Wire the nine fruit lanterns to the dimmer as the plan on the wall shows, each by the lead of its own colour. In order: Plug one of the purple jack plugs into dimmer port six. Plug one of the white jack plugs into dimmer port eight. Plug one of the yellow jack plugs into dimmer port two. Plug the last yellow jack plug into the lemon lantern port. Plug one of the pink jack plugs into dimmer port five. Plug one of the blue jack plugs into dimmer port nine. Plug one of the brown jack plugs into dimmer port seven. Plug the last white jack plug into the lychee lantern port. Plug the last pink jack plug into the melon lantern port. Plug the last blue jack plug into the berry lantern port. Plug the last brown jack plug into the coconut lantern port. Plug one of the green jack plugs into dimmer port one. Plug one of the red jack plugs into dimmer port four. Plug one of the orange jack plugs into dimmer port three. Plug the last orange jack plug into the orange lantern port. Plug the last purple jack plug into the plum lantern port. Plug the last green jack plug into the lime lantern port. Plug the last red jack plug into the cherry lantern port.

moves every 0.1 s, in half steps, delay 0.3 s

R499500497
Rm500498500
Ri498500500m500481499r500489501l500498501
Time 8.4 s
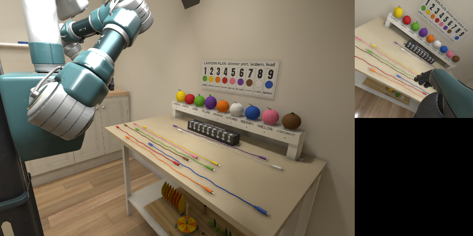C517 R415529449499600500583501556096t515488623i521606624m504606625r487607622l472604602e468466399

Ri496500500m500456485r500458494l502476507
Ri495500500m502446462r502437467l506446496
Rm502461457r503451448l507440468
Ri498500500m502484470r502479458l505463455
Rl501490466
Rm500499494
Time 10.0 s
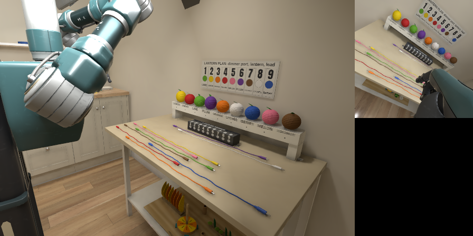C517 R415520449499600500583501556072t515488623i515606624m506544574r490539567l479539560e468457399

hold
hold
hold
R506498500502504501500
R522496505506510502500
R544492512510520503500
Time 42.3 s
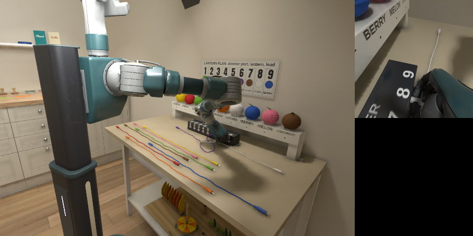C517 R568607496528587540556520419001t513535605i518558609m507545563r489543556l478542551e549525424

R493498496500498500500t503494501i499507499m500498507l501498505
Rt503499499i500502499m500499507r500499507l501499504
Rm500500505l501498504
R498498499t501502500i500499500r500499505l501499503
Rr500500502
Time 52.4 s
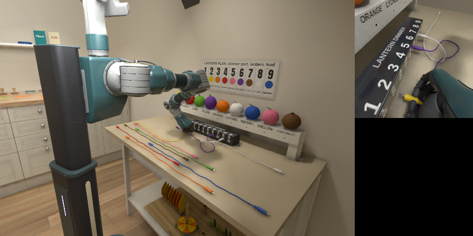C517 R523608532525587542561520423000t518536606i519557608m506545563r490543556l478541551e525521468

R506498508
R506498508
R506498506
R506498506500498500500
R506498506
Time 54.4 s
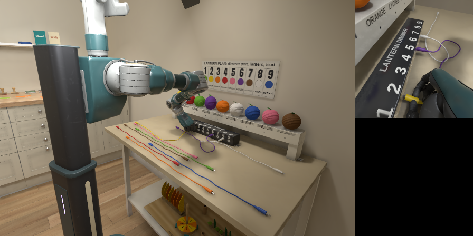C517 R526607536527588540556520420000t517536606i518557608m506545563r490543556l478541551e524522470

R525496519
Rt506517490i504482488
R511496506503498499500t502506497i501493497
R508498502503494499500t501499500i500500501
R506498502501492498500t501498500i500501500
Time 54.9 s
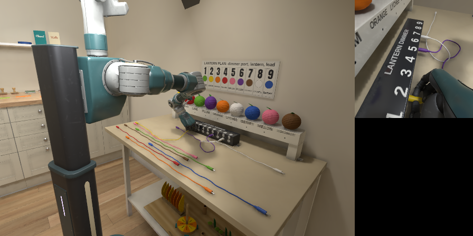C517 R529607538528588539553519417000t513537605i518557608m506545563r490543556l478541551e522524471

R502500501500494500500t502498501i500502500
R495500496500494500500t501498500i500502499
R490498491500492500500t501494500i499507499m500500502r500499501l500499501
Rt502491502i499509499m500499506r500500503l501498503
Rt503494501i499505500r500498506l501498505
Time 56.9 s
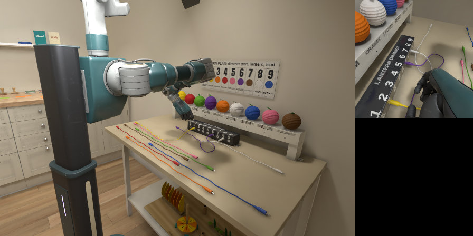C517 R517583526525587542559520422014t517527606i517567608m506543574r490540566l479539559e530507463

R496500499
hold
B500501500
B504507500
B511517500
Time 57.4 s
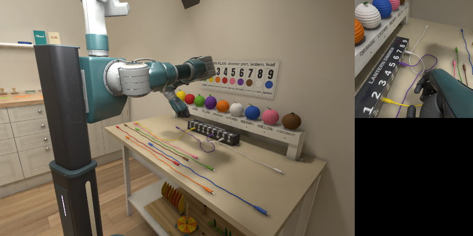C517 R514580524525587542559520422014t517526606i517567608m506543574r490540566l479539559e530506463

B519530500
B526541501
R494500504 B531548501
B533552500
B533551500
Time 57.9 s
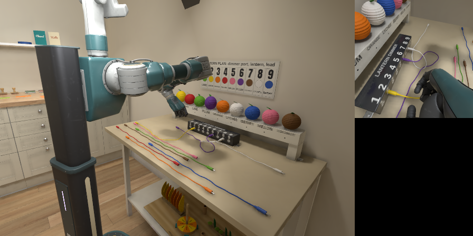C517 R508580535525587542559520422014t517526606i517567608m506543574r490540566l479539559e523506475

B530548500
B526540500
B520531500
B512519500
hold
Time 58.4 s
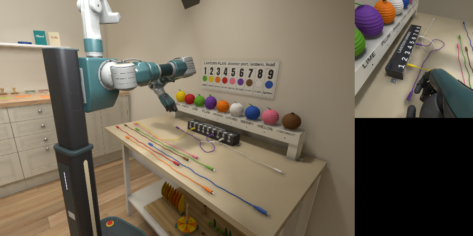C517 R494580561525587541559520422014t517526606i517567608m506543574r490540566l479539559e512506498

hold
hold
hold
hold
hold
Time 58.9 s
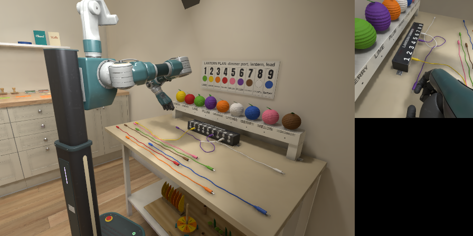C517 R490580567526587542559520422014t517526606i517567608m506543574r490540566l479539559e507505507

hold
hold
hold
hold
R496496499
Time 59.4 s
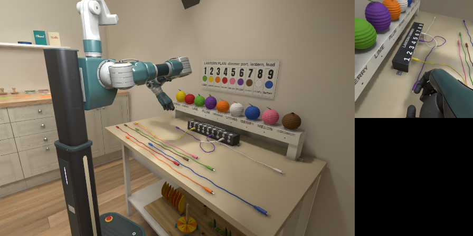C517 R490580568525587541559520422014t517526606i517567608m506543574r490540566l479539559e507506507

R496482494
R490464491
R483446486500494500500e501460490
R472440482500486500500e495442490
R464464488499476497500e493456496
R457496496499470497500e489484507
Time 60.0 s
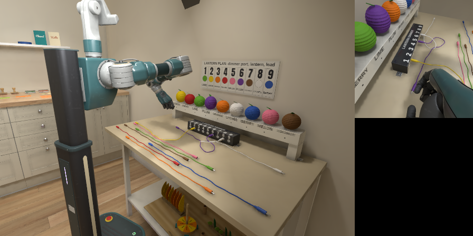C517 R490577567525587542559520422014t517526606i517567608m506543574r490540566l479539559e507504506

R455518502498466499500
R453524503498462499500
R453524502499460497500
R453522502499462497500
R453522503499462497500
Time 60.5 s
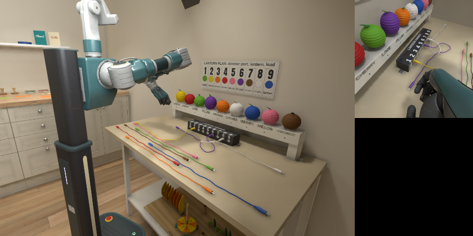C517 R481571565516587546575519437014t517526606i517567608m506543574r490540566l479539559e506495506

R453524503499462497500
R453524503499462497500e497520510
R453524503501462498500
R453524502501462498500
R453522503501462498500
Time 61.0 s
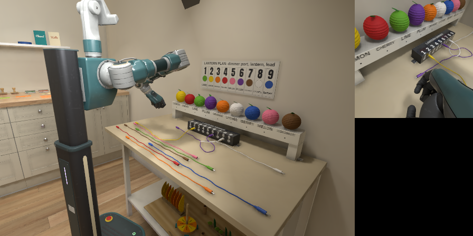C517 R468577566501588548593517467014t517526606i517567608m506543574r490540566l479539559e503497509

R453522503501462498500
R453524503501462498500
R454524504501462498500
R454524504501462498500
R453524503501462498500
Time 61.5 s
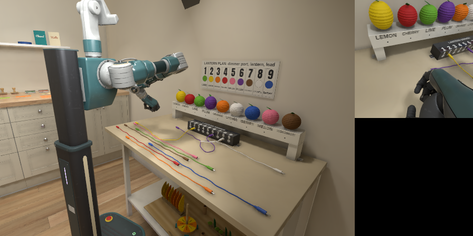C517 R455584567486588545599515501014t517526606i517567608m506543574r490540566l479539559e501501512

R453528503501462498500
R453530503501462498500
R453532503501462498500
R454534504501462498500e496528507
R456534505501464498500e504542501
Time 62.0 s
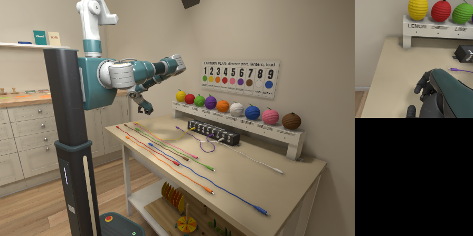C517 R443591568473588538593513536014t517526606i517567608m506543574r490540566l479539559e498504515

R463532503501468498500e509550497
R470524503503476499500
R481512500502486501500
R490504499
hold
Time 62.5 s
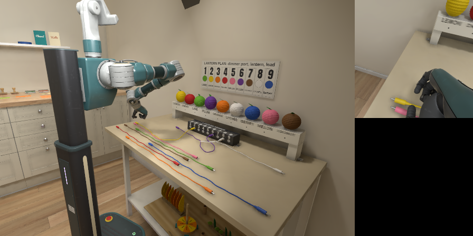C517 R431600569463589527576512564014t517526606i517567608m506543574r490540566l479539559e497513517

R498500499
hold
hold
hold
R500500500
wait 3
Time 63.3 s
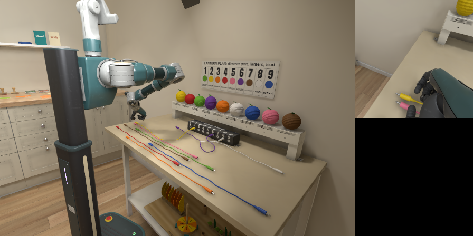C517 R429601569461588526572512569014t517526606i517567608m506543574r490540566l479539559e497514517

R497504503500492500500t500505500i500495500
R496510507500484500500t500503499i500497499
R497512510500480500500t500501500i500498500
R496512511500478500500t500499500i500498499
R496510511501476498500t500503499i501495498m500500498r500500498l500500499
R497510510501476498500t500503500i500498500m500500501r500500501l500500501
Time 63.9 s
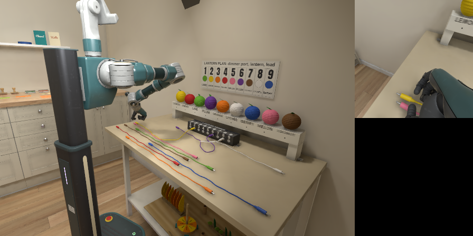C517 R429602570459588524568512573010t518529606i518564608m506543574r490540566l479539559e498514516

R497512510500478500500t500503499i500498499m500501500r500500499l500500499e511506491
R496514511500478500500t500500501i500501501m500500501r500500501l500500501e515524486
R497518510500480500500e518534483
R498524508500482500500e513538485
R497530503e505540491
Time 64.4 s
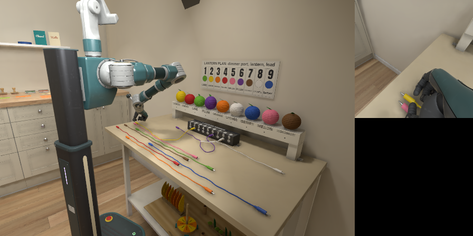C517 R428606573456589515551511585006t518531606i518562607m506543574r490540566l479539559e499514515

R497526501500496500500e505536491
R498518499
R497516497t499504501i500495500
hold
Ri501495500
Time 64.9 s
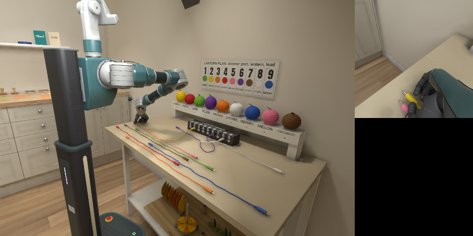C517 R428611574454588509540511591006t519532605i518562608m506543574r490540566l479539560e502523512

Rt498498502i500499500
Rt498501500i501497498m500500499r500500499l500500499
Rt498505498i501494496m500500497r500500497l501500497
Rt499507497i502492495
Rt499506498m500500497r500500497l501501497
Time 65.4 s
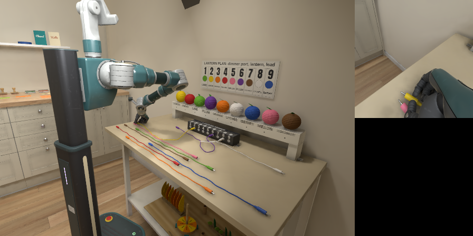C517 R428611574454588508539512591001t520535605i519558608m506543574r490540566l479539560e503523511

Rt499508498i501491496m500500497r500500497l501500497
Rm500500497r500500497l500500498
Rm500500497r500500497l500500498
hold
Ri502491495m500500497r500501497l500501498
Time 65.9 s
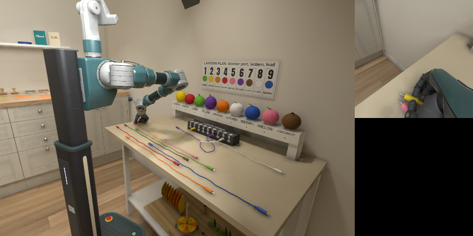C517 R428611574454588508539512591000t520535604i519558608m506543570r490540562l479540556e502523512

R497506497
R497492497
R508482502503502499500m500501498r499501498l500501498
R529478509508500496500t500507497i501493496
R552484515512500495500t500505497i500496498r500501499e530510466
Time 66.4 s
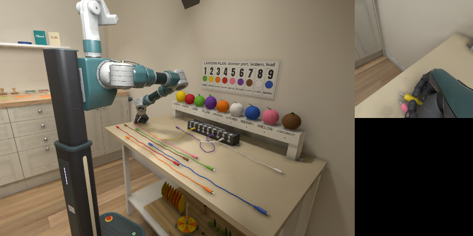C517 R428611574454588508540512591000t520535605i519558608m506543565r490541558l479540553e503523512

R565496521515500494500t500504498i500497499m500501499r500502499l500501500e538520455
R557510519512500495500m500501500r500501500e526526464
R534524513508500496500e514530477
R515526505t500505497i501496498e505536485
Re502518492
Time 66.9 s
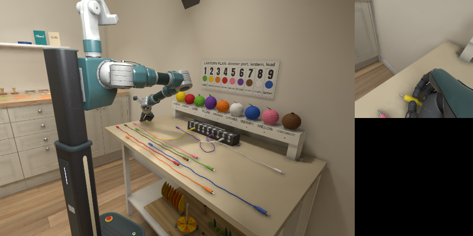C517 R440608579457589516540503592001t519535606i518557608m506545563r490543556l478542551e508524505

Rt500506497
Rt500507497i500495498
Ri501494497
R498504499t500504499i500497499
Rt500500499i501500500
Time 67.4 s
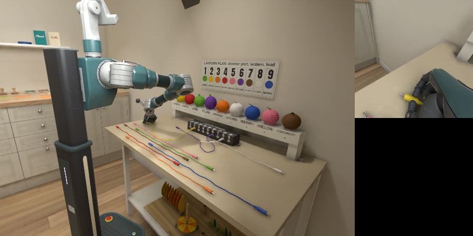C517 R443611580458589518540500592001t519535606i519557608m506545563r490543556l478542551e510529502

Rt500499500i500501500
Rt500498500i500502500
Rt500497501i500503500
Rt500497500i500503500
Rt499493501i499507500m500499504r500499502l501498502
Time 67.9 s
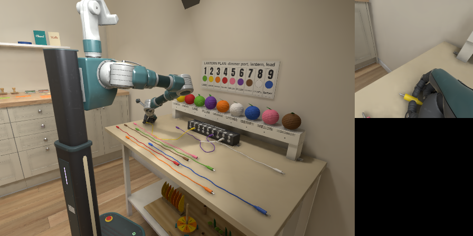C517 R443612580458589518540500592003t519534606i519558608m506545563r490543556l478542551e510529502

Rt498496500i498508500m500500506r500498506l500499503
Ri498507500m500500506l501498505
Ri499503500m500500506l500499504
Rm500499505r500500502
Rr500500504l500499504
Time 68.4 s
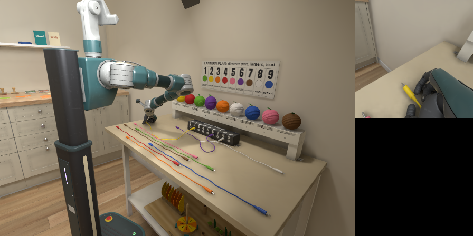C517 R443612580458589518540501592013t518528606i517566608m506545568r490541560l478541554e510529502

R498498499t500503499i501497499m500499500r500500502l501500502
Rm500500497r500500499l501500499
R501490498m500500497r500500497
R503478497t500498501i500500501m500500502r500500502l500500501
R506458496i499501501r500500502
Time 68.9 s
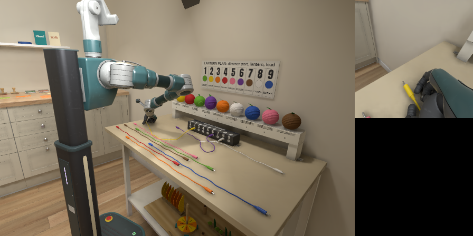C517 R443612580458589518540501592011t518529606i518566607m506544573r490541565l479539559e510529502

R511440493r500500502
R516448484t499498500i499502500r500500501
R519478473
R517502474i500501500
Rt500499500
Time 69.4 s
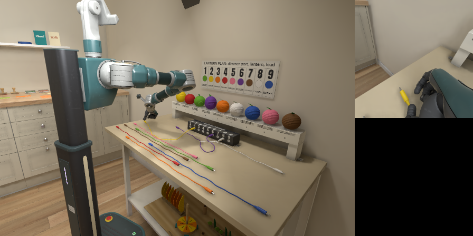C517 R446602579458589518540500592012t518528606i517566608m506543574r490540565l479539559e512523500

hold
hold
hold
R496500499500508500500t500502500i500497500
R494500498500516500500t500501500i500498500
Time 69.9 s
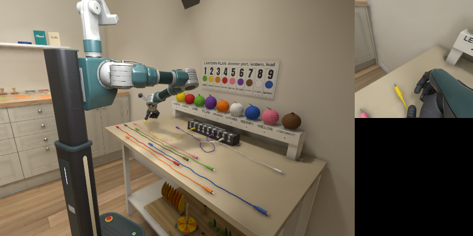C517 R449601575458589518540501592014t517526606i517567608m506544574r490540566l479539559e516521495

R488500498500522500500t501505499i501496498m500500498r500500498l500500499
R487498500500526500500t501500500i500499500m499500500r500499500l501500500
R487498502500530500500t500503499i500497499m500500499r500500499
R487500502501530498500t500500501i500500501m500500501r500500501l500500501e479516527
R487500500501530498500t500501500i500498500
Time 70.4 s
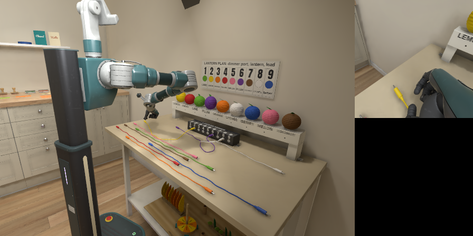C517 R448601575460589523551501586010t517529606i518564607m506544573r490540565l478539559e515523496

R487500500500530500500t500499501i500501501
R487500500500530500500
R487500502500528500500
R487500502500528500500
R486502504501528498500
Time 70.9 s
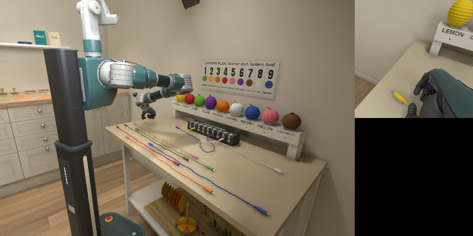C517 R445601576468589533573501568009t517530606i518564608m506543574r490540566l478539560e510528502

R486514517501526498500
R486524529500520500500
R489538532
R493542529500504500500
R496538518
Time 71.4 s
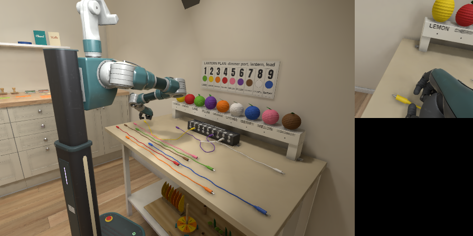C517 R443603579477589540587500549009t517529606i518564608m506543574r490540566l478539560e502534510

R496528507
R498516499
hold
hold
Rt500502500i500497500
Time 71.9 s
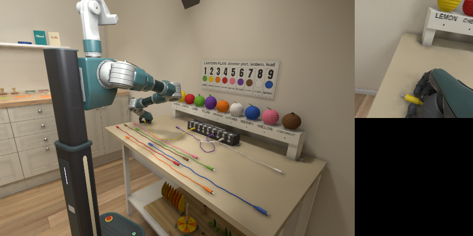C517 R442612584478589540589501546009t518530606i518564608m506543574r490540566l478539560e496540513

Rt500505500i500495500
hold
Ri500496500
Ri500496501
Rt499501501i500496501
Rt499499500i500499500
